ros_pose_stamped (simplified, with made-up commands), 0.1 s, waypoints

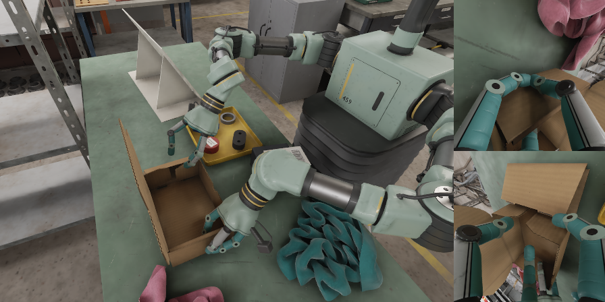R 661 -92 945, 62 14 -77, -67 62 -42, 58, tips 0 -34 147, 38 23 148, -29 17 147. L 696 146 886, 62 1 -79, 66 53 52, 3, tips 0 7 146, 6 -1 145, -14 -6 144. Base. Camera 809 388 1460, -36 -61 -71, -87 49 3
right_pose: {position: {x: 0.6607, y: -0.0924, z: 0.9454}, orientation: {x: -0.429, y: 0.838, z: -0.082, w: 0.327}}
right_gripper: {position: 0.0580}
right_thumb: {thumb_x: 0.0000, thumb_y: -0.0335, thumb_z: 0.1468}
right_index: {index_x: 0.0377, index_y: 0.0231, index_z: 0.1482}
right_middle: {middle_x: -0.0288, middle_y: 0.0167, middle_z: 0.1469}
left_pose: {position: {x: 0.6964, y: 0.1457, z: 0.8856}, orientation: {x: 0.456, y: 0.828, z: 0.160, w: 0.283}}
left_gripper: {position: 0.0027}
left_thumb: {thumb_x: 0.0000, thumb_y: 0.0066, thumb_z: 0.1460}
left_index: {index_x: 0.0057, index_y: -0.0011, index_z: 0.1446}
left_middle: {middle_x: -0.0143, middle_y: -0.0063, middle_z: 0.1444}
base: {forward: 0.0000, left: 0.0000, turn_left: 0.000}

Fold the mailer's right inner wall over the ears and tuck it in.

right_pose: {position: {x: 0.6617, y: -0.0750, z: 0.9462}, orientation: {x: -0.509, y: 0.795, z: -0.145, w: 0.297}}
right_gripper: {position: 0.0565}
right_thumb: {thumb_x: 0.0000, thumb_y: -0.0349, thumb_z: 0.1468}
right_index: {index_x: 0.0323, index_y: 0.0189, index_z: 0.1468}
right_middle: {middle_x: -0.0303, middle_y: 0.0179, middle_z: 0.1468}
left_pose: {position: {x: 0.6960, y: 0.1448, z: 0.8753}, orientation: {x: 0.461, y: 0.828, z: 0.158, w: 0.276}}
left_gripper: {position: 0.0193}
left_thumb: {thumb_x: 0.0000, thumb_y: -0.0157, thumb_z: 0.1315}
left_index: {index_x: -0.0191, index_y: 0.0111, index_z: 0.1240}
left_middle: {middle_x: 0.0121, middle_y: 0.0066, middle_z: 0.1271}
base: {forward: 0.0000, left: 0.0000, turn_left: 0.001}
